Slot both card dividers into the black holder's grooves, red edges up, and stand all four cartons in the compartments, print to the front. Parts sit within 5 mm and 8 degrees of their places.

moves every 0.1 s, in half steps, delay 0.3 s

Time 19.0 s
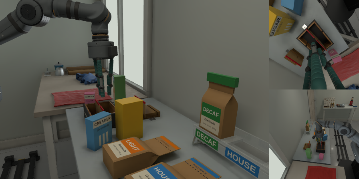C515 R468552434503600493408500460028e407479434

R597512527479500490500
R585520523483498491500
R561526513487498492500
R536526504491498492500
R514518502
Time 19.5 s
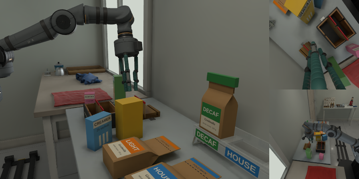C515 R495551441509596474408498461032e431487445

R504506503499500496500
hold
hold
hold
hold
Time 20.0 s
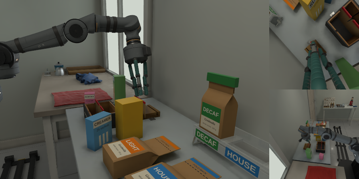C515 R503556443514593467408500461032e438494447

R500520498500500500497
R499538494
R499544492502500502492
R501534494
R503520496500498500500
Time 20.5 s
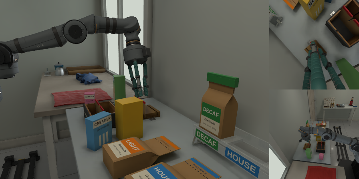C515 R503559443514593467408500461030e437495448

R502506500
hold
R500500498500500500484
hold
R500502500
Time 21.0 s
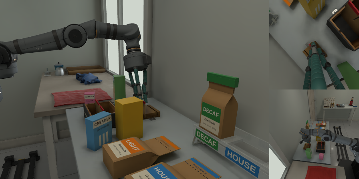C515 R503565442514593467408500460024e437498447

hold
hold
hold
R500484500
R500466500
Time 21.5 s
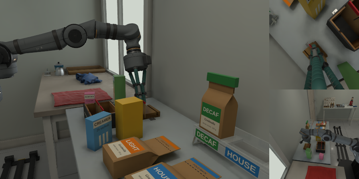C515 R503565441514593467408500460009e437499447

R500452498
R500446498
R500444502500498500500
R497444508500496500500
R488434520500490502500
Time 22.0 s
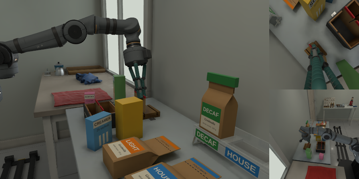C515 R503558441514593467408500460008e437495447

R480420531500482502500
R469412535500474502500
R462410534498468502500
R459420527500464502500
R458434519500462502500e439448501
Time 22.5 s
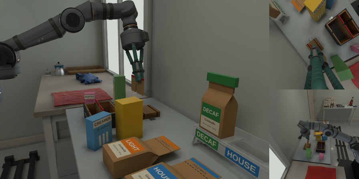C515 R501539446517594469413499450008e436484447

R458448509499462504500
R458458507499462504500
R460470499499462504500
R460480495502462502500
R461488493502462502500
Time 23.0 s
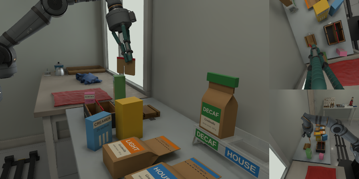C515 R489521452525594476435498424008e420468447

R461492489500462502500
R464500485499462504500
R465508482501462504500
R467516478501462504500
R468522476501462504500
